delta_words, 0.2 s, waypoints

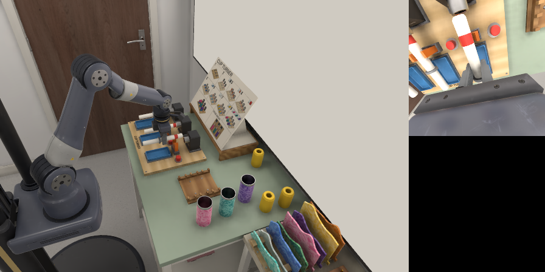R -149 871 987, 0 100 1, 37 1 -93, 20. Base. Camera 977, 3 65 76, 100 -5 0

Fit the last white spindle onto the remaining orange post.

R right 1 down 3 close 19 B500500500
